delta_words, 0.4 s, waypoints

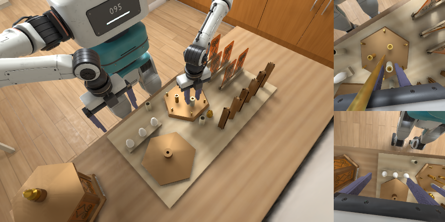R -221 568 329, 0 100 0, 75 0 66, 128. L 58 703 483, 0 100 0, 91 0 41, 40. Base. Camera 781, -7 85 52, 100 8 0

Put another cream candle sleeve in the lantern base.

R right 0 L right 13 up 43 near 13 cw 9 B500500500
